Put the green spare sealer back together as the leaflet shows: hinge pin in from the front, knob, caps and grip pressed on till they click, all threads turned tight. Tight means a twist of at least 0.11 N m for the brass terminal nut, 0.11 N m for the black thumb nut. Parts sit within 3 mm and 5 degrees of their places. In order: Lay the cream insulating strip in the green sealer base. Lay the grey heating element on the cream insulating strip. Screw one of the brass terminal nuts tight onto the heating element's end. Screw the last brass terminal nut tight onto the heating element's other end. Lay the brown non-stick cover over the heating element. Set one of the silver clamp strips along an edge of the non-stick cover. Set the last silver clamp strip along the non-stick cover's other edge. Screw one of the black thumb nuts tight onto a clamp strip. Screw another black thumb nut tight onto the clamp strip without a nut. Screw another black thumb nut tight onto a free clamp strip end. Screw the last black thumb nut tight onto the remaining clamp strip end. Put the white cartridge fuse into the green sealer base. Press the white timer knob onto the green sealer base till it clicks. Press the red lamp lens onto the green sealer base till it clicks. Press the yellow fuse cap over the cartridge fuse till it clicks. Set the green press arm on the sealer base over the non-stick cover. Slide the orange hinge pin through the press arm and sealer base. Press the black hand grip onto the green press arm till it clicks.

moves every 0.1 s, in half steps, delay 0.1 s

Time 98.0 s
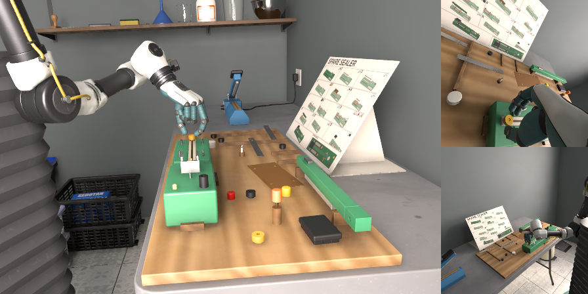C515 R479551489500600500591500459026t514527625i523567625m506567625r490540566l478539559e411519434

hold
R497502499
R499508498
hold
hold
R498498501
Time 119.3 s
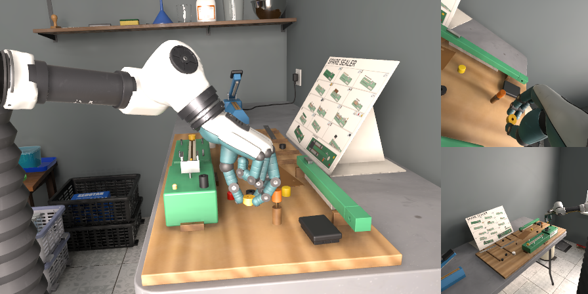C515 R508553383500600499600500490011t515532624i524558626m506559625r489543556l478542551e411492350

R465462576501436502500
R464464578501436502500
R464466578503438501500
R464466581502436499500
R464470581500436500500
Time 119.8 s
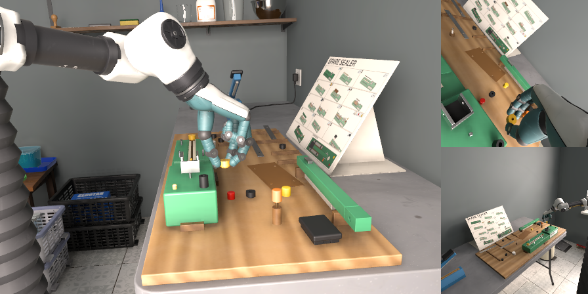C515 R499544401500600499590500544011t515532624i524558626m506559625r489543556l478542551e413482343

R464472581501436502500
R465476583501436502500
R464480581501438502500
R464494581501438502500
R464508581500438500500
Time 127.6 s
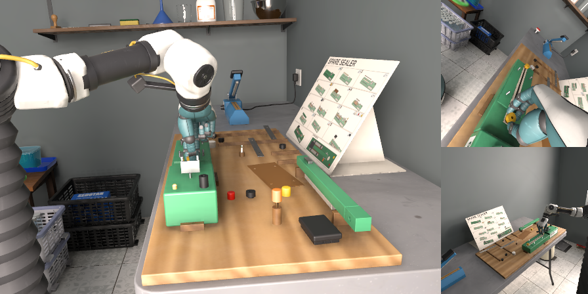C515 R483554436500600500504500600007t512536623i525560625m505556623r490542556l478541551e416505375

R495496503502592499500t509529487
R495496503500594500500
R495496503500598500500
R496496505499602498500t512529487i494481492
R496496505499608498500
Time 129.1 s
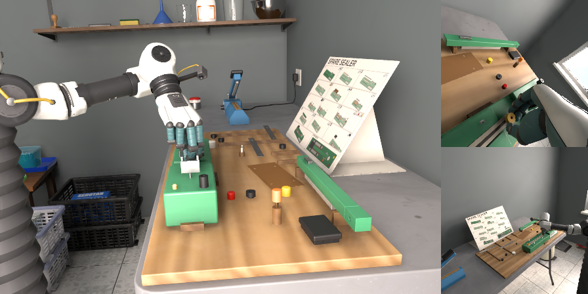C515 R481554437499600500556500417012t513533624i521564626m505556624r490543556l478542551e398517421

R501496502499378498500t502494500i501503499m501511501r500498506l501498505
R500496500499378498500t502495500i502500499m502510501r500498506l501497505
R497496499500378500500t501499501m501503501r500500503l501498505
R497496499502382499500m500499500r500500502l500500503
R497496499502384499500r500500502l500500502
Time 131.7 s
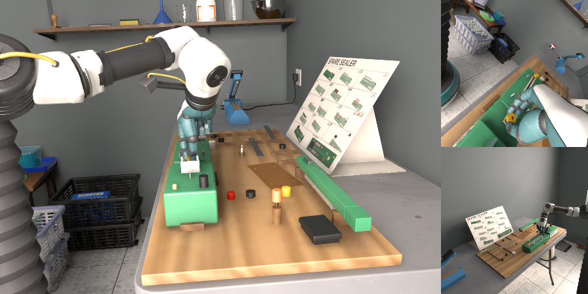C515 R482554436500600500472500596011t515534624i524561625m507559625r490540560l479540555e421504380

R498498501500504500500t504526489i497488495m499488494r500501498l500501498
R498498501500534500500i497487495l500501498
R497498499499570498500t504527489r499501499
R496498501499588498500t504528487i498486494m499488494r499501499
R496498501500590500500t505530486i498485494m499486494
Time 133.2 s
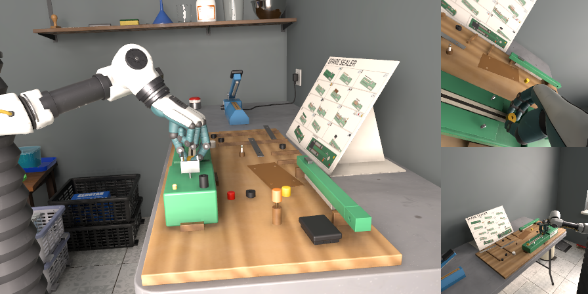C515 R482554436500600501597501474008t518535624i524560625m505557624r490542556l478541551e388521401

R504496502497622499500t500511496i499495498m500496498r500501500
R504496502497616499500t500499500i500501500m500501500r500499500
R503496501497546499500t501498500i500503500m500503500
R501496502498458501500t501497500i500506500m500505500
R497498499498398501500t501496499m500506500r500500503l500500502
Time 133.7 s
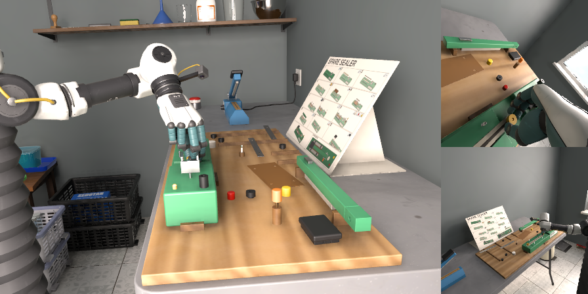C515 R482554437501600500555500417014t517531624i524561625m505560624r490542556l478541551e398517421

R496496498498380501500t499496500i500503501m501507501r500499504l500499503
R496496498499378498500t498497500m501504501r500499508
R497496499500378500500t498499501r500499506l501498505
R498496501500382500500l500499503
R498496501502384499500r500500502l500500503
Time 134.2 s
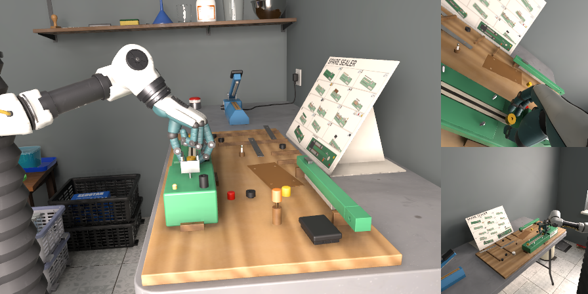C515 R482554436500600500600500494024t516527624i524566625m506566625r490541563l478540555e389521399

R497498502502388499500r500500502l500500502
R497498502501394502500l501499502
R498496501501398502500l501500501
R500496500501404502500l501500501
R500496500501406502500l500500501
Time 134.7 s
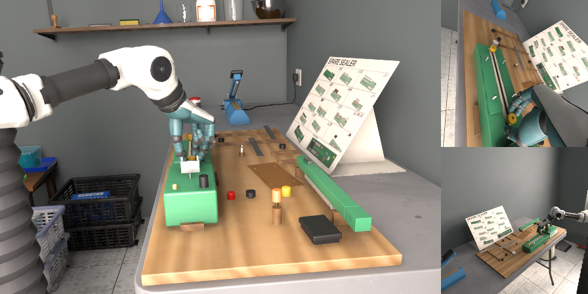C515 R482554436500600499556500583024t516527625i524566626m506566625r490541566l479539559e401512374

R501496502501408502500t499504500i499497500m500498500
R501496502501406502500t499506500i499494500m500495500
R501496502501406502500t500506500
R498494501501430502500t500506500i500494500m500495500
R497494502501464502500t500501499i500499499m500495500
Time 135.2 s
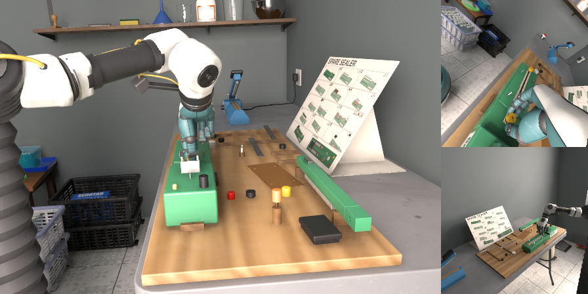C515 R483554436501600500480500598015t515532625i524562626m506562625r490541566l479539560e418505377

Rt500501499i500499499m500495500
R497496499t500505499i500496499m500499500
Rt502518495i499490498m500495497r500500498l500500499
Rt503527491i498486496m500491495r500500497l501500497
Rt503526490m499490494
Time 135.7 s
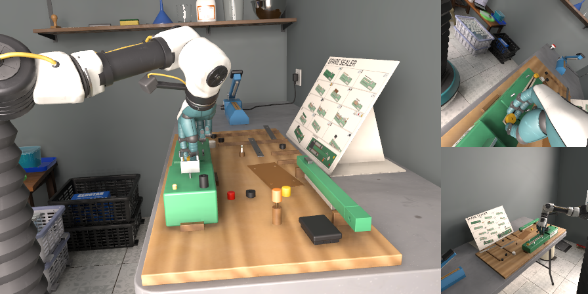C515 R482554436500600500472500596011t514533625i524560626m506559625r490541565l478539559e421504381

R497498499500520500500i497486495m499490495r500500497
R497498499500556500500r500500497l501500497
R496498501499584498500t504526490i496484494m500491496
R496496501499592498500t506528488i496483493m500491496r500500497
R497496502502592499500t508531486i496481492m500489495r500500497l500500498
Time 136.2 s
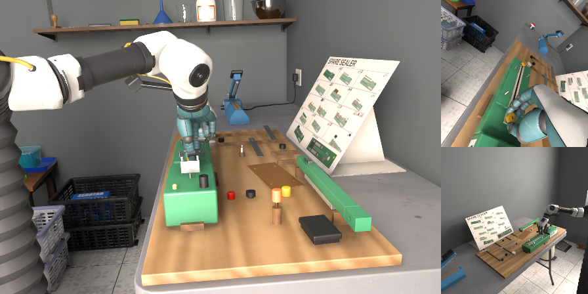C515 R482554436500600499512501599008t512535624i525560626m505557624r490540561l479539555e415506374

R497498502502592499500i496480492m500488494l500500498
R498498504500594500500r500501497l500501498
R496496505499600498500t509531485
R498496504499604498500
R499496506499610498500t510531485r499501499l500501499
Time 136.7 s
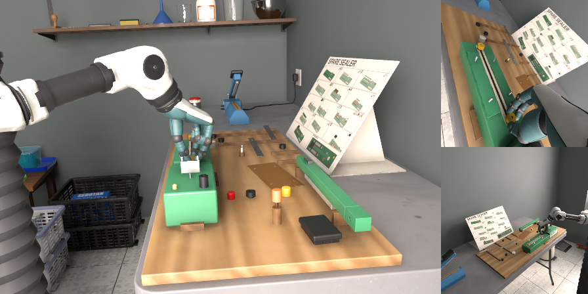C515 R482554436500600500581500558007t512536624i526559626m506557624r491541557l479540552e398514376

R499496506499614498500
R501496504499620498500i494480491r499501499
R502496506500620500500
R503496505498624501500
R503496505497622499500t505519494i499487496m500495498
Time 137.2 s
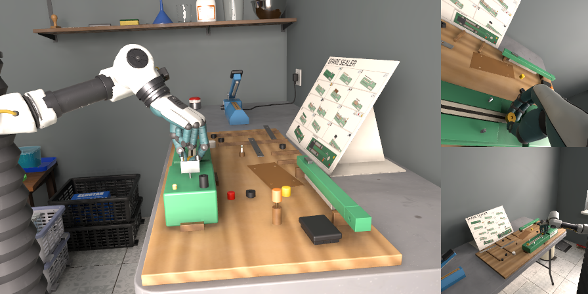C515 R481554436500600501593501462007t513535624i522561626m506555624r490542556l479541551e388521405

R503496505497622499500t499503499i502497499m500501500
R503494505497578499500t498499500i501502500m500503501
R505496504498492501500t500497499i501504500m500505500
R501498502500418500500t502494500i500508500m500509500r500499502l500499502
R500496500502384499500t504494500i501506500m501510501r500499504l500499503
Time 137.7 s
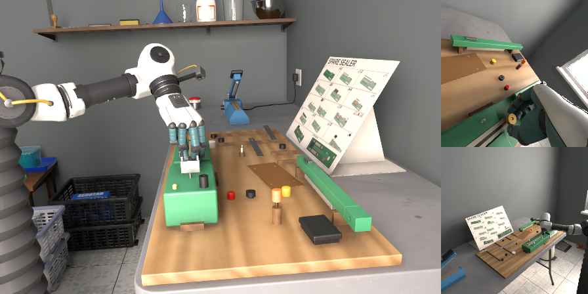C515 R482554437500600500556500417013t510532624i524562626m505558624r490542556l479541551e397517420

R497494499499378498500t505495500i500503500
R497494499499376498500t503499500i500499500m501502501r500499506l501499505
R498496501499378498500t501501500
R498498501502382499500r500500504l501499504
R498498501502386499500r500500502
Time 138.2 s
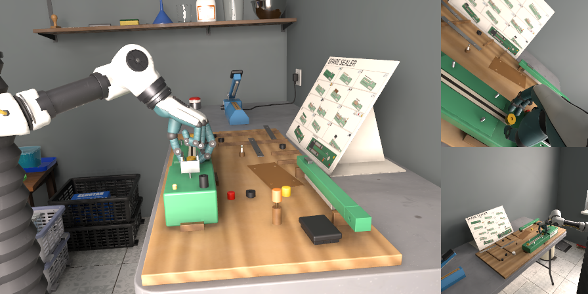C515 R482554436500600499599500516024t515527624i524566626m507567625r490540563l479539557e389520396

R498496501501392502500i500500499r500500502l500500502
R497496502501396502500
R498496501501400502500
R499496503503404501500
R501494502503408501500
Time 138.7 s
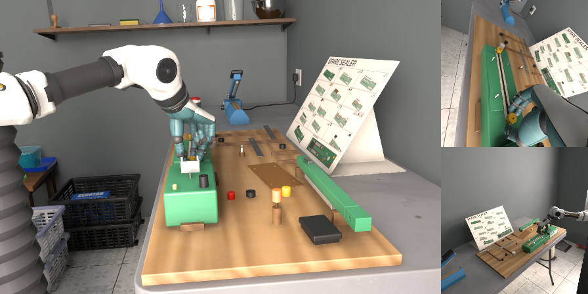C515 R482554436500600499547501588024t515527624i524566625m507566625r490540566l479539560e403511373

R500496500501408502500t500505500i500496500m500495500
R500496500500406500500
R499494503501418502500t500505500m500495500
R499494503501450502500t500504500i500496500m500495500
Rt500504500i499501500m500495500
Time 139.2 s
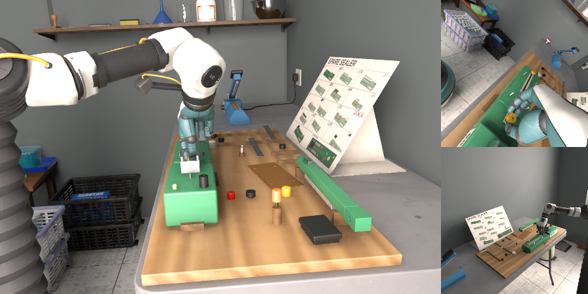C515 R482554436501600500475500597015t515532624i524563625m507561625r490540566l479539560e419505378

Rt500499500m500494500
Rt501509497i499495499m499496498l500500499
Rt502519493i499490497m499491495r500500497l501500497
R497498499500518500500t503527489i498486496m499488493
R497498499500554500500t502522491i498489496m499490494r500500497
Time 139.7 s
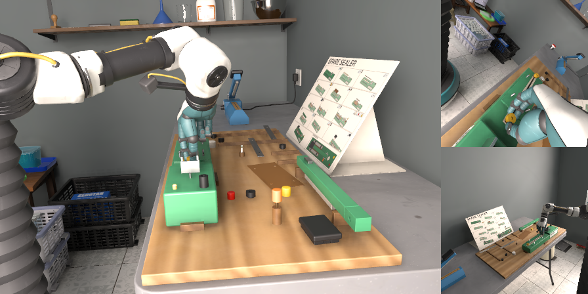C515 R483554436500600500472500596011t515534624i524561625m506558625r490540564l479539558e421504381

R496498501500582500500m499490495r500500497l501501497
R496496501500592500500t502523491i498488496
R497496502500590500500t503526489i498487495m500488494r500500497
R498496504499590498500t503528488i498485495m500487494r500501497l500500498
R498496504499594498500t503529487i497484494m500486493l500500498
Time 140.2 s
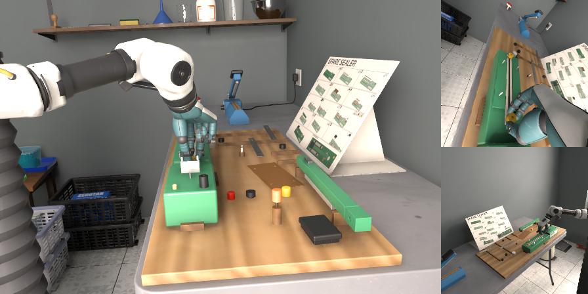C515 R482554436499600500541500591009t515535624i524561625m505558625r490540560l479540554e409508371

R498496504501598497500r500501497l500500498
R499496503499604498500l500501498
R499496503499608498500
R501498502499614498500t504530486r500501499
R501496502497616499500
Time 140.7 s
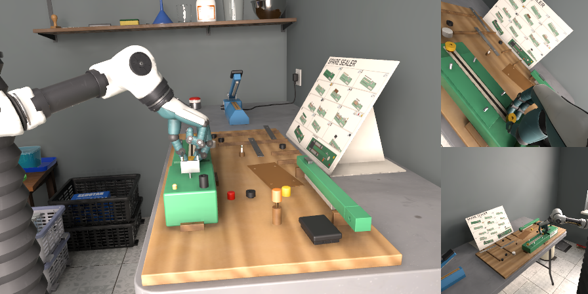C515 R482554436500600501597500525009t515535624i524560625m506558625r490541557l479541552e392519386

R502496503498620501500l500501499
R502498503498622501500r499501499
R502496503497624499500t502519493i498491497m500492496r500501499
R502496503497622499500t500504499i500499500m500499500r500499500l500499501
R501496502497586499500t500499500i500502500m500502500r500499501
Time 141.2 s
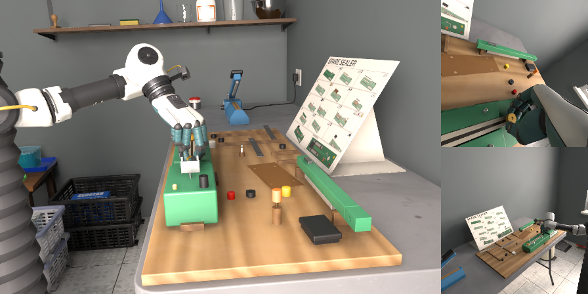C515 R482554437500600501570501429009t515534624i524560625m506557625r490542556l478542551e392519414

R501496502498502501500t501497500i500504500m500504500
R500498500498424501500t502496500i500507500m500507500r500500502l501500501
R497496499498386501500t502496500i500505501m500507500l501499504
R494494499500380500500t500496499i500502500m501506500r500499506l501499503
R497496499500376500500t500498500m501502500l501498504
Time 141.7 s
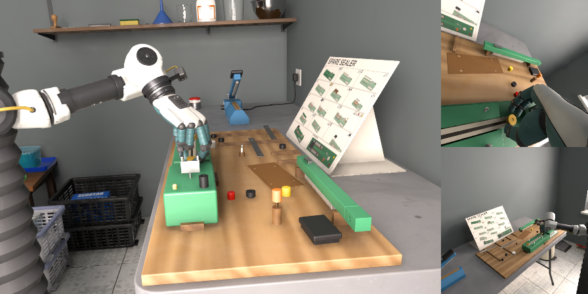C515 R482554436500600500588500453023t516528624i524566625m506565625r490541558l479540554e392520413

R498498501499378498500t499500500r500499503l500499504
R498496501499380498500r500500502
R497496502502388499500r500500502l500500503
R498496501503392501500
R498498501501394502500r500500502
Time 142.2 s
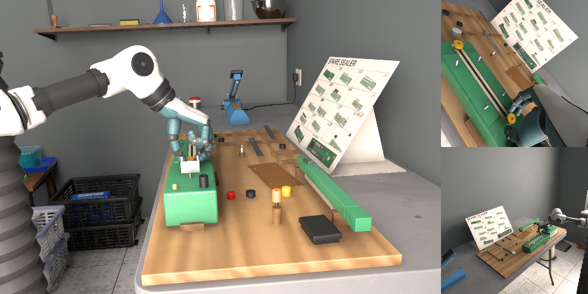C515 R482554436501600499591500542024t515527624i524565625m507566625r490540564l479539558e393518384

R498496501501398502500
R499496503501404502500
R501496502501408502500r500500501
R501496502501408502500t500505500i500496500m500496500
R500496500501406502500
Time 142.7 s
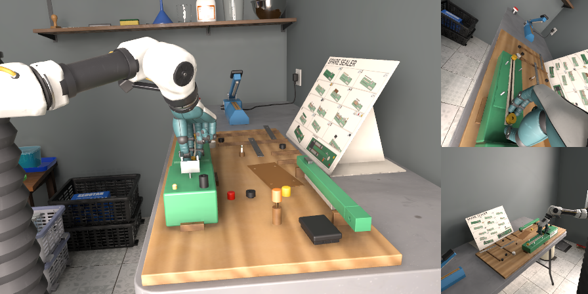C515 R482554436501600499519501598023t515527624i524565625m507566625r490540566l479539559e410507371

R499494503501414502500m500495500
R499494503501446502500t500504500i500501500m500495500
Rt500504500m500495500
Rt500499500m500495500
R496496501500500500500t501507498i499497500m500497499r500500499
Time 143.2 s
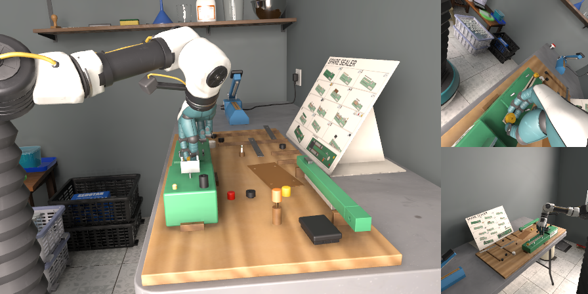C515 R483554436500600500472500596015t515532625i524563625m507560626r490540566l479539559e420504380

Rt502518494i499491498m499492496r500500497l500501498
Rt503528488i498486495m499488493l501500497
R497498499500514500500t504531486i498486495m499486492r500500497
R497498499500548500500t505531486i498486495m499485493r500500497l501501497
R496496501500578500500t506529487i497485494m499488494r500500497l501501497
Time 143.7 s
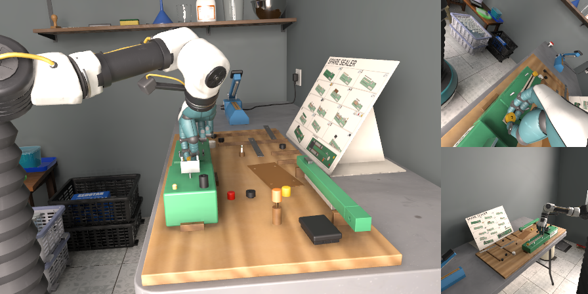C515 R483554436500600500479500598008t513536623i524561625m506557624r490540563l479539557e420505380

R494496502500592500500i497484494r500500497
R494496502500594500500r500500497l500500498
R495496503502592499500
R496496505502594499500t508528488i497483494m500490495r500501497l500500498
R496496505500600500500
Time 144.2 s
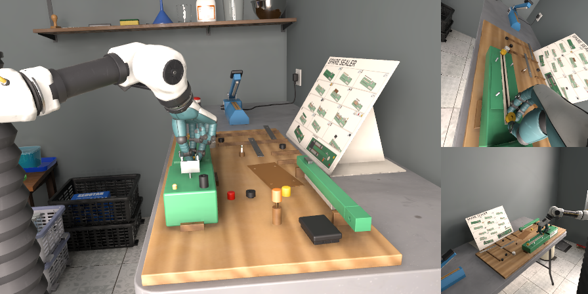C515 R482554436500600500553500585006t512537623i525561625m505555624r491540559l479540553e406509371

R497496507500606500500
R497496507499610498500t509528487i495483493r499501499l500501499
R499496506499612498500
R500496507499616498500
R502496506499622498500t509528487m501492496r500502499l500501499
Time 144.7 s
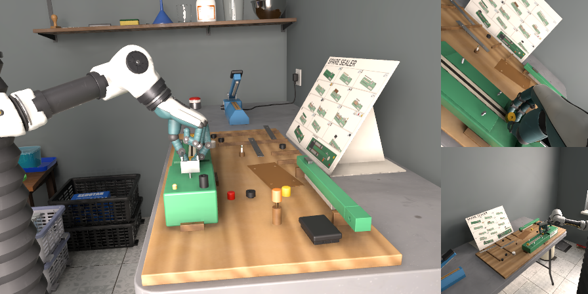C515 R482554436499600500600501508006t513537623i524561625m505554623r490541557l479541551e390520391

R503496505499624498500
R505496507499624498500t506519493i498488496m500495498r500501500
R506496505499620498500t501505498i500497499m499499499r500499500l500499501
R506494505499592498500t499499500i500502500m499502500
R505496504500510500500t500497500i500504500m499504500r500499500
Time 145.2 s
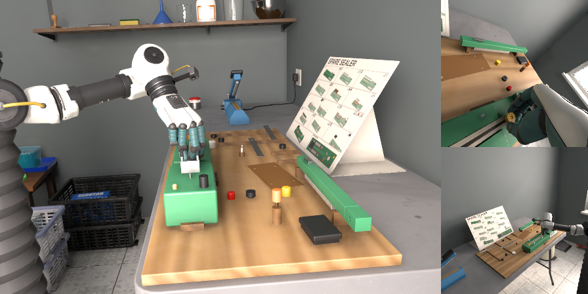C515 R481554436500600500557500418008t512534624i524561625m505554624r490542556l478541551e395518418

R504496502500430500500t501494500i500507500m500508500r500499501
R502496499500388500500t504494500m501510501r500499504l501498502
R500494500499378498500t504494500i500501500m502510501l501499505
R497496499501378497500t502498500m502505501r500499507
R498496501501378497500l500500503
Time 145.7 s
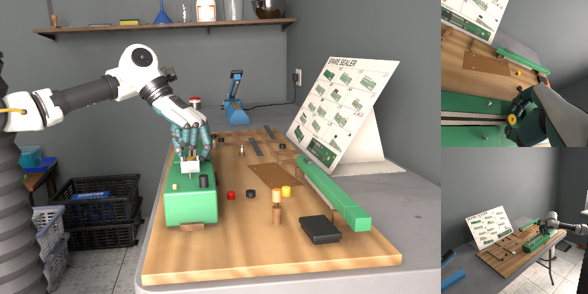C515 R482554436499600500596500471025t515527624i524567625m506566625r490541560l479539555e390520408

R498496501502382499500m500499500r500500504l500500502
R498494501502388499500r500500502l500500502
R498496501500390500500r500500502
R498496501501396502500l500500502
R498496501501400502500
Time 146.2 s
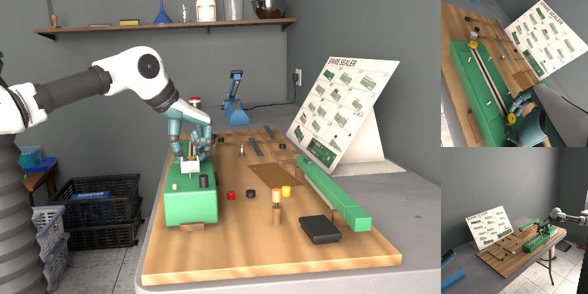C515 R482554436500600499576500564024t515527624i523566625m506566625r490540566l478539558e396516380

R498494501503404501500
R499496503503408501500
R501496502501410502500t500503500i500496500m500496500
R501496502501406502500
R498494501501412502500i500496500m500496500
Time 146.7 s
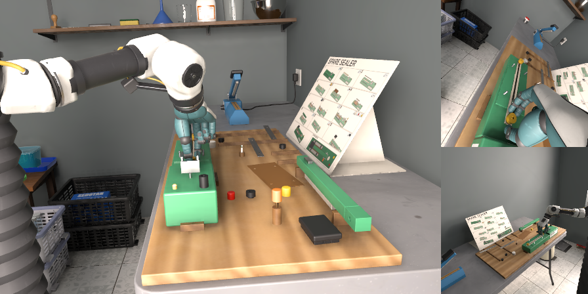C515 R482554436501600499505501600021t515528624i523564625m506564625r490540566l478539559e413506373

R498494501501444502500t500503500i500496500m500496500
Ri500501500m500496500
R497496499t500503501i500501500m500496501
R497496499500500500500t500503501m500496501
Rt500504500m500501500
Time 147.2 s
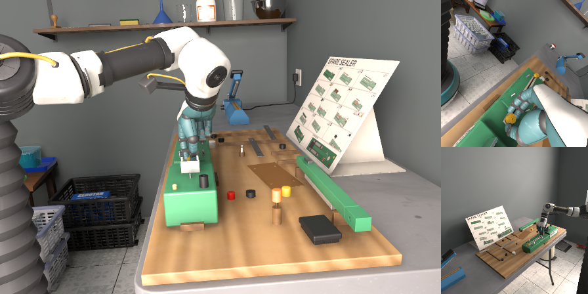C515 R482554436500600500472500596015t515532624i524563625m506560626r490540566l478539559e420505380

Rt501505498i500497499m500496498
R497498499500524500500t501514495i499493498m500492496r500500498l501500498
R498498501500560500500t502518493i499490497m500489495r500500497
R497498499500586500500t501515495i499493498m500491496l501501497
R496496501500592500500t502518494i499492498m499490496r500500497
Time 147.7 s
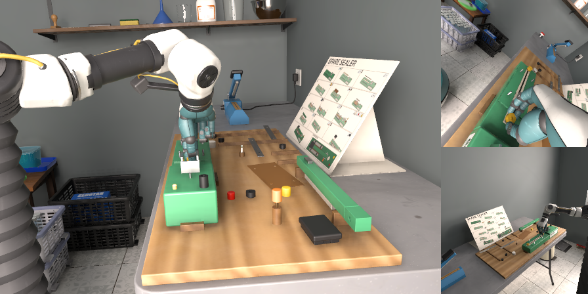C515 R483554436500600500498500600011t515534624i524561625m507558625r490540564l479539558e417505376

R496496501500590500500t502521492i498490497m499489495r500500497l501500498
R497498502500592500500t503523491i498488496m499487494r500500497l500500498
R497498502499596498500t504526489i497487495m499486493r500500497l500500498
R498496504499602498500t504529487i497486495m499485492r500500497l500500498
R498496504499604498500l500501498
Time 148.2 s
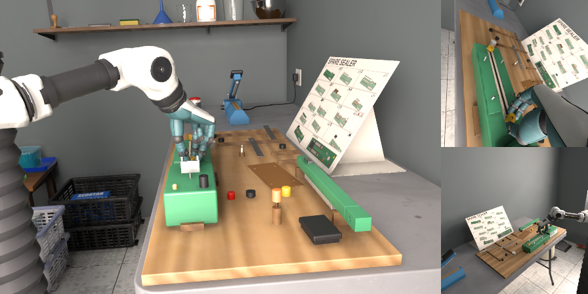C515 R482554436499600500571500570010t515535624i524561625m506557625r491540560l479540554e401512374

R499496503499608498500r500501498l500501498
R499496503499614498500l500501498
R501496504499620498500
R501498504497622499500r499501499l500501499
R501496504498622501500
